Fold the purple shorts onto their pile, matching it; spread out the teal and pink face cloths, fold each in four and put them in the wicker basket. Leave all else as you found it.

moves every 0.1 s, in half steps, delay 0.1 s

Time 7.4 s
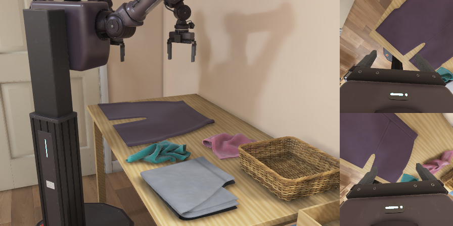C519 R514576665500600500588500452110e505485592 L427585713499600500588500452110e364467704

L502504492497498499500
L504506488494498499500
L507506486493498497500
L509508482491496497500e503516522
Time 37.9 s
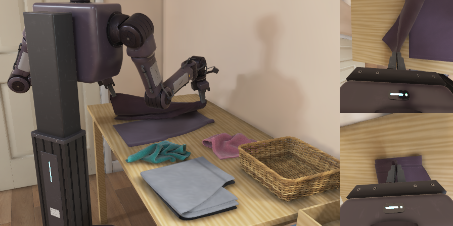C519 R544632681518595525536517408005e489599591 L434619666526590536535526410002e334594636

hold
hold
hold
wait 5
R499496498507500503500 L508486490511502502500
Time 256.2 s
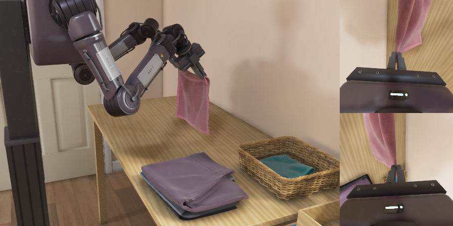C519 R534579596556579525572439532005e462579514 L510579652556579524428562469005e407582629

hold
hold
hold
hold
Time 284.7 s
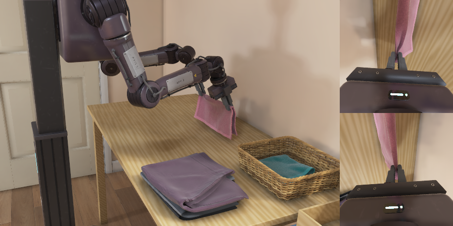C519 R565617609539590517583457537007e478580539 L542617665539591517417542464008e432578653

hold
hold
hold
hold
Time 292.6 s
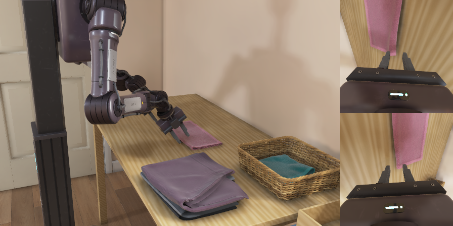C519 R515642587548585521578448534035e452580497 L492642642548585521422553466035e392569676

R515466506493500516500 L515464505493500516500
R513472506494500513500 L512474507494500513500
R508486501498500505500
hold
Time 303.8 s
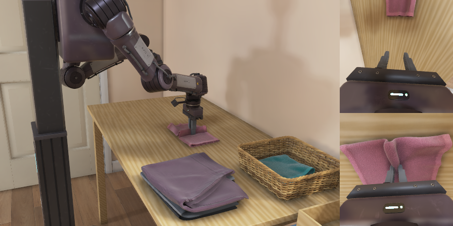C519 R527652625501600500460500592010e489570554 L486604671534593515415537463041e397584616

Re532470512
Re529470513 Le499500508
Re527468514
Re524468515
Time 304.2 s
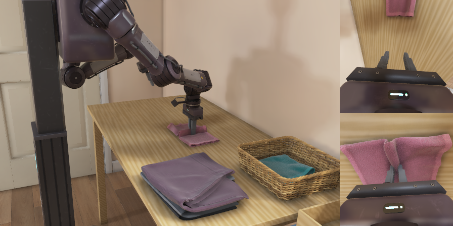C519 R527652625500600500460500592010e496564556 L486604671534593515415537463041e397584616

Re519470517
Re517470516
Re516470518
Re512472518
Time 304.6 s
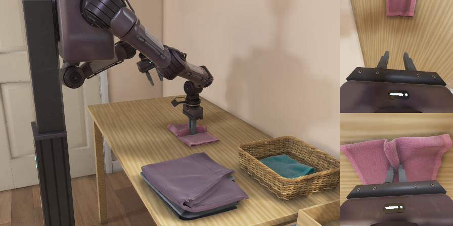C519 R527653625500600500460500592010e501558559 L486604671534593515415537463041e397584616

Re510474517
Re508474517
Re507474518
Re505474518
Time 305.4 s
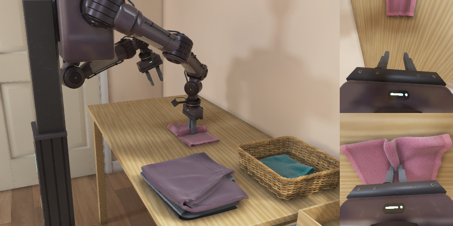C519 R527653625500600500460500592010e507545564 L486604671534593515415537463041e397584616

R495502496
R495494496
R497488497
R497482497
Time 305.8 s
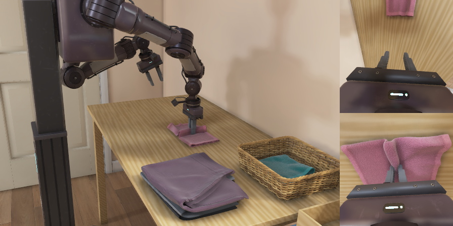C519 R527652625500600500460500592010e508541566 L486604671534593515415537463041e397584616

R497472497 L499498497
R499466497501498498500
R501460498
R501456498
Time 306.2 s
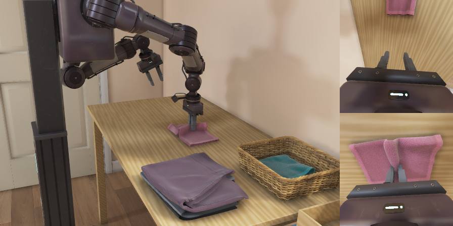C519 R527647625500600500460500591010e511538563 L487604671534593515415537463041e397584616

R502452496501500498500e517468490
R501448498
R502448496
R502450496
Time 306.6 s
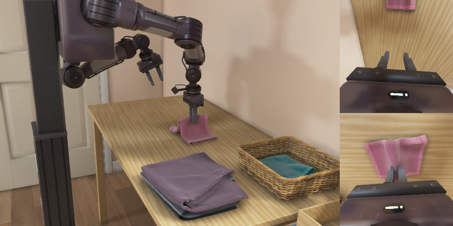C519 R528636625502600501459500591010e516532560 L487604671534593515415537463041e397584616

R505452498501500498500
R508452497
R511452494501500498500e510466491
R514452493502500496500
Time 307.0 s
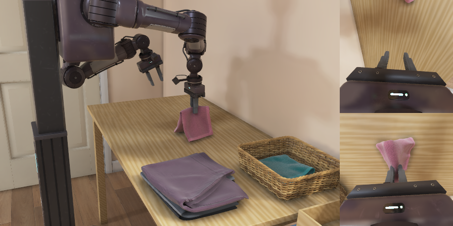C519 R529626625503600501459500591010e519526557 L487604671534593515415537463041e397584616

R516454494
R517456490501500498500
R518458488501500498500
R522460485
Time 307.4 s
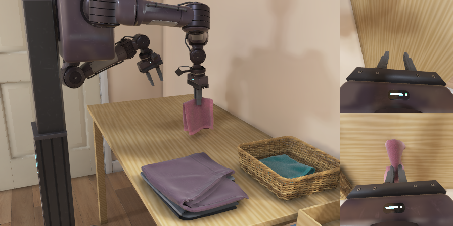C519 R533616624505600502459500591010e521519554 L487604671534593515415537463041e397584616

R525462483501500498500
R527464479502500496500e508470482
R528464475e506460481
R532466472501500498500e507466479
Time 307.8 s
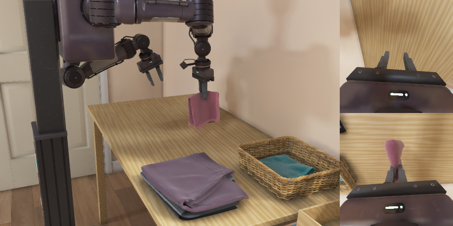C519 R538607620506600503460500591010e523513550 L487604671534593515415537463041e397584616

R534468471501500498500
R535470470
R523478477
hold
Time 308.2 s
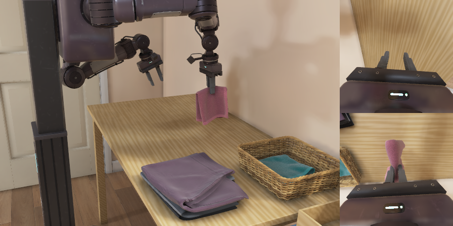C519 R546600614507600504460500591010e525507544 L487604671534593515415537463041e397584616

hold
hold
R498498499501500498500
hold
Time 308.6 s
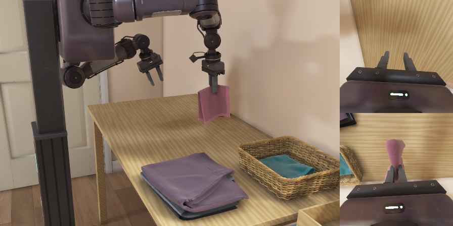C519 R547599613507600504460500591010e525506543 L487604671534593515415537463041e397584616

hold
hold
hold
hold
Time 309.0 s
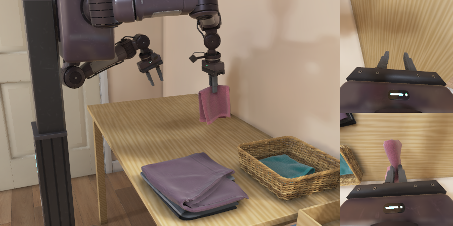C519 R547599613508600504460500591010e525506543 L487604671534593515415537463041e397584616

hold
hold
hold
hold
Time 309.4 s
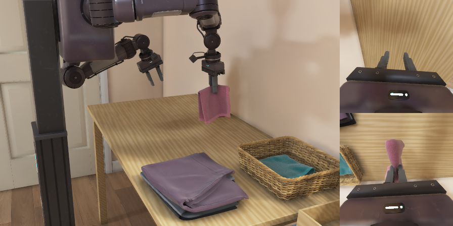C519 R547599613508600504460500591010e525506543 L487604671534593515415537463041e397584616

hold
hold
hold
hold
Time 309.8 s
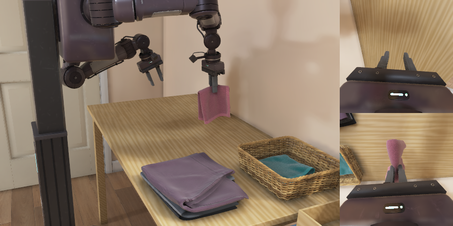C519 R547599613508600504460500591010e525506543 L487604671534593515415537463041e397584616

hold
hold
hold
hold
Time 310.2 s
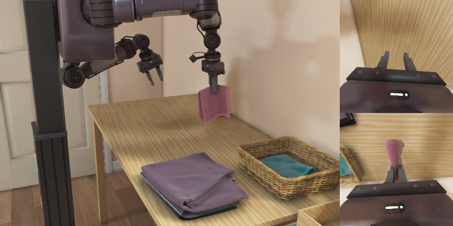C519 R547599613508600504460500591010e525506543 L487604671534593515415537463041e397584616

hold
hold
hold
hold
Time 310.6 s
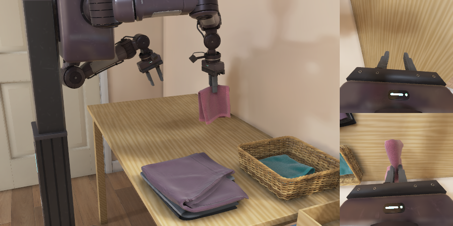C519 R547599613508600504460500591010e525506543 L487604671534593515415537463041e397584616

hold
hold
hold
R508496508502500501500
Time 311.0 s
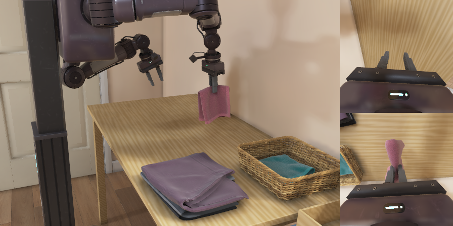C519 R547599613508600504460500591010e525506543 L487604671534593515415537463041e397584616

R519494517503500503500
R523492523505500504500
R523492523505500504500
R521490522505500502500
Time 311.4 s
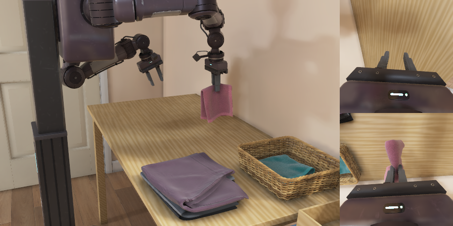C519 R551598617506600506460497591010e524507546 L487604671534593515415537463041e397584616

R521490522505500502500
R522490520505500502500
R522492520505500504500
R522492520505500504500
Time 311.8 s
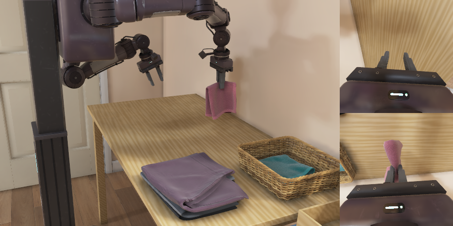C519 R556597622503600509460493591010e523507551 L487604671534593515415537463041e397584616

R520492520505500502500
R510494511
R502496501
hold
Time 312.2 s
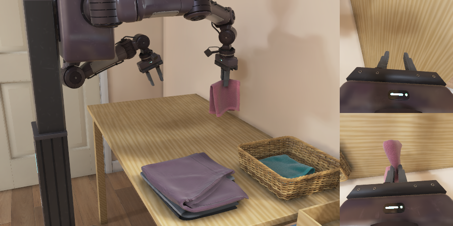C519 R561596626501599512460489591010e520508557 L487604671534593515415537463041e397584616

hold
hold
hold
hold
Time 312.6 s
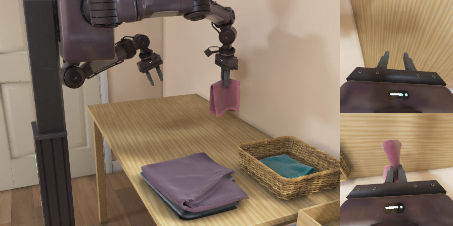C519 R561595626501599512460489591010e520508557 L487604671534593515415537463041e397584616

hold
R496500498
R496508498e494512513 L498508499e505510504
R497524497e495528511 L498524499e505528504
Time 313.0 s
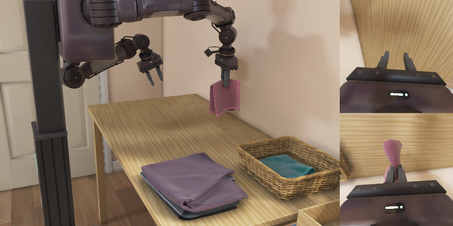C519 R561596626501599512460489591010e520508557 L487604671534593515415537463041e397584616

R497540497e496542509 L498540499e503540503
R499548497e496548509 L499548497e501542503
R499546497e495548511 L499548497e498540504
R496538498e496544509 L496540498e501540503
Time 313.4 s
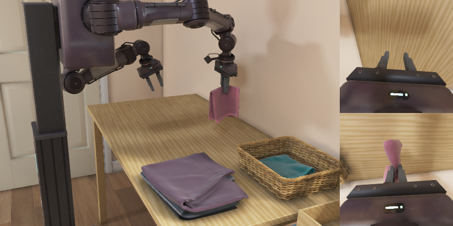C519 R561604626501599512460490591010e520516558 L487613671534593515415537463041e396591616

R496532498e497538507 L496532498e505540502
R497520497e498532505 L499522497e512540503
R497506497 Le509524504
L498498499
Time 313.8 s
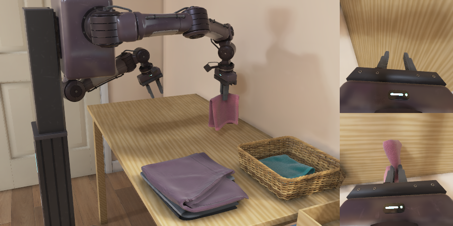C519 R561612626501599512460490591010e520524557 L487621671534593515415537463041e396600616

hold
R497500497499500502500
hold
hold
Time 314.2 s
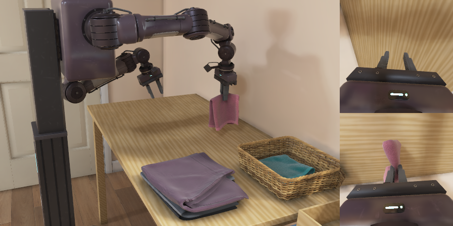C519 R561612626501599512460489591010e520524558 L486620671534593515415537463041e397600616

hold
B500499500
B500492500
R497498497 B500480501
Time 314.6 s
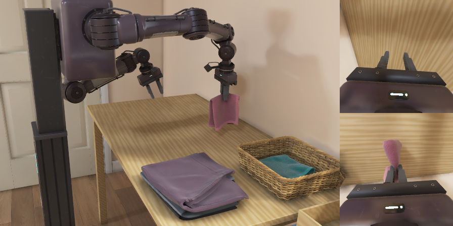C519 R561612626501599512460490591010e520524558 L487621671534593515415537463041e397600616

B500467501
B501456501
B501447501
B500443501
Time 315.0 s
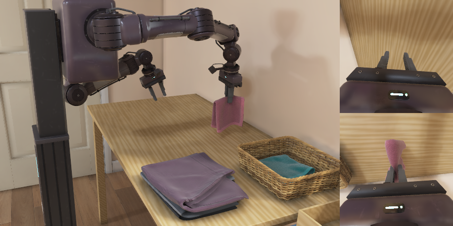C519 R566612615501599511460490591010e526524545 L491621660534593515415537462041e402600604

B500442501
B501444501
B501450502
B500458501
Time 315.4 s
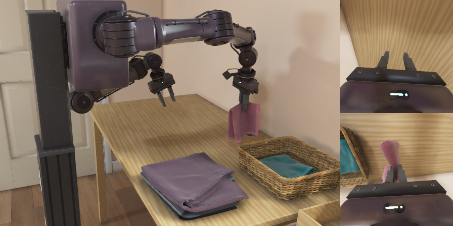C519 R577612591500599512460489591010e536524523 L502620636534593515415537462041e413600580

B500468501
B500480501
hold
hold
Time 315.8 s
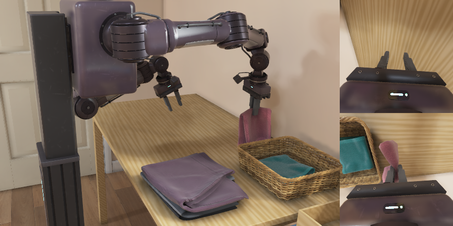C519 R583612578500599512459489591010e542524510 L508620622534593516415537462041e419600567

hold
hold
hold
hold
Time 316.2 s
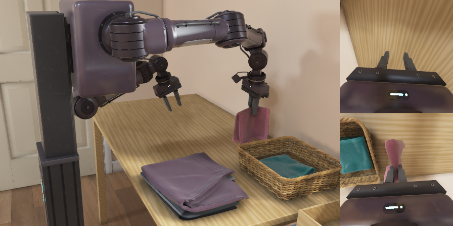C519 R582612580501599511459490591010e542524510 L507621624534593515416537462041e418600567

hold
hold
hold
hold
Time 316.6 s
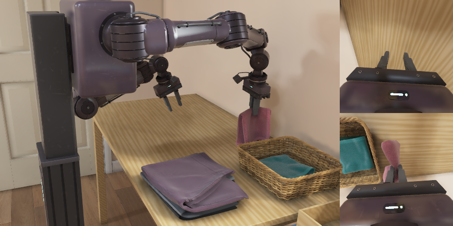C519 R583612579500599512459489591010e542524510 L508620623534593515415537462041e418600567

hold
hold
hold
hold
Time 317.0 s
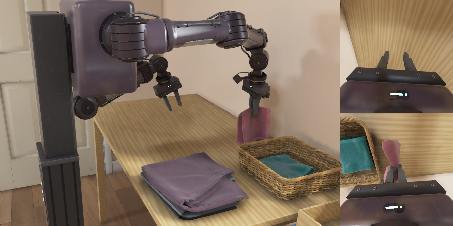C519 R583612579500599512459490591010e542524510 L508621623534593515415537462041e418600567

hold
hold
hold
hold
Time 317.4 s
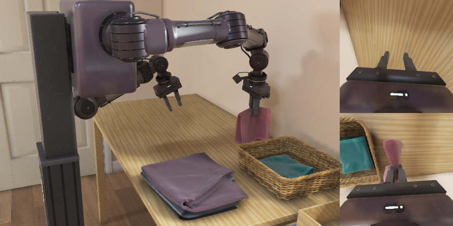C519 R583612579500599512459490591010e542524510 L508621623534593515415537462041e418600567

hold
hold
hold
hold
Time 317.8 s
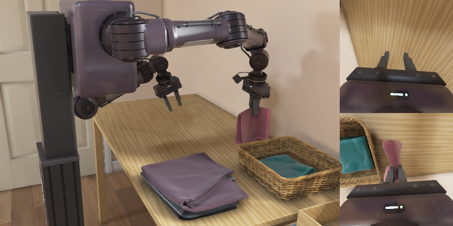C519 R583612579500599512459490591010e542524510 L508621623534593515415537462041e418600567

hold
hold
hold
hold
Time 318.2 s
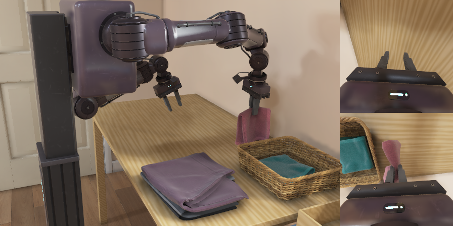C519 R583612579500599512459490591010e542524510 L508621623534593515415537462041e418600567

hold
hold
hold
hold
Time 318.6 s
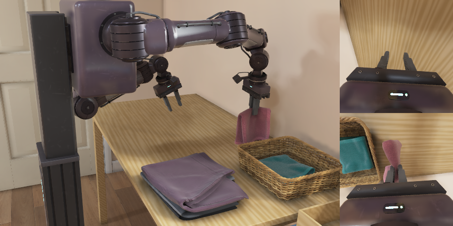C519 R583612579500599512459490591010e542524510 L508621623534593515415537462041e418600567

hold
hold
hold
hold
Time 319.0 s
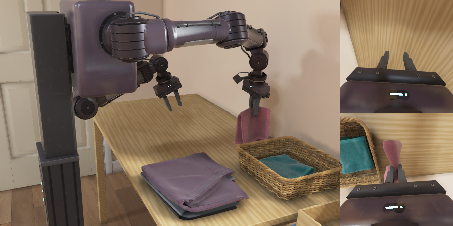C519 R583612579500599512459490591010e542524510 L508621623534593515415537462041e418600567

hold
hold
hold
hold
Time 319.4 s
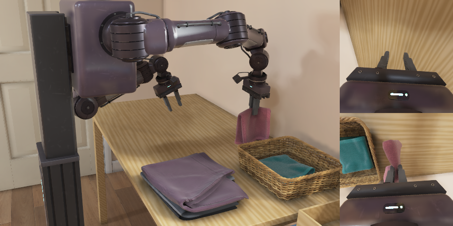C519 R583612579500599512459490591010e542524510 L508621623534593515415537462041e418600567

hold
hold
hold
R502498481504500502500
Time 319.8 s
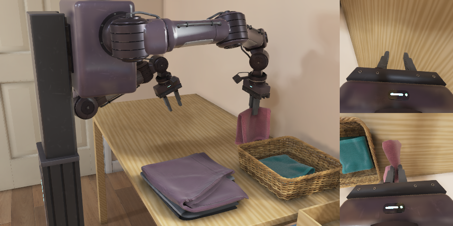C519 R583612579500599512459490591010e542524510 L508621623534593515415537462041e418600567

R507500464507500503500
R511502457508500506500
R508504458508500506500
R509504460508500506500
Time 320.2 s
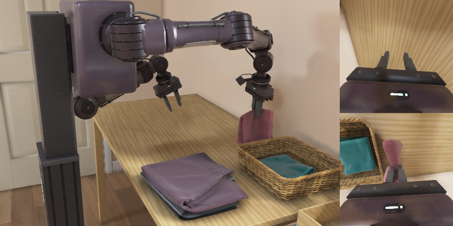C519 R584612573498599515460485590010e545524502 L508621623534593515415537462041e418600567

R511506461508500506500
R512510459508500506500
R514512458509500504500
R516518455509500504500
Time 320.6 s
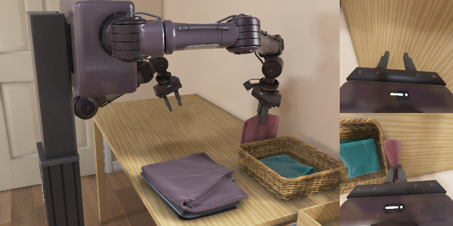C519 R587614564494598521460478589010e548526492 L508621623534593515415537462041e418600567

R516522455508500506500
R517524457508498506500
R517526457509500504500
R516526459507500503500
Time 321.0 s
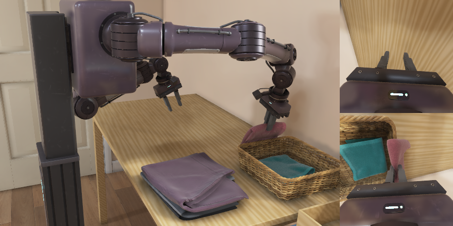C519 R592619555490596527461471587010e549529483 L508620623534593515415537462041e418600567

R515524461507500503500
R515524463505500502500
R511522466504500502500
R510520467
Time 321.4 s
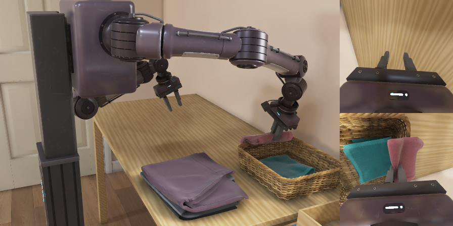C519 R596625546488594532462466586010e549533479 L508620623534593515415537462041e418600567

R512520468502500501500
R511518470
R509518471502500501500
R509518471504500500500
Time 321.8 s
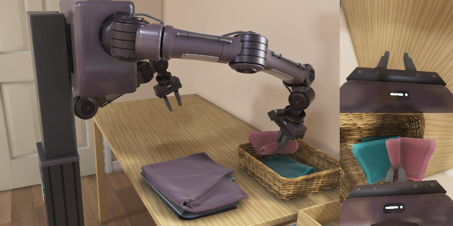C519 R599630539487593533462464585010e549535477 L508621623534593515415537462041e418600567

R511518470
R509516469
R509516471498500499500
R510516474
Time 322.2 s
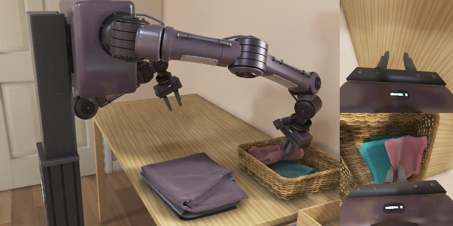C519 R602634533487593535462463585010e548538476 L508620623534593516415537462041e418600567

R510514474498500499500
R508514473498500499500
R508514473498500499500
R508514473498500499500
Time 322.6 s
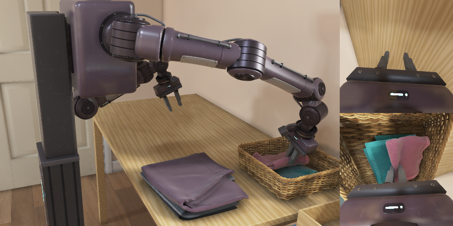C519 R605638526487593533462464585010e548540477 L508621623534593515415537462041e418600567

R507512475496500498500
R502506486
hold
hold
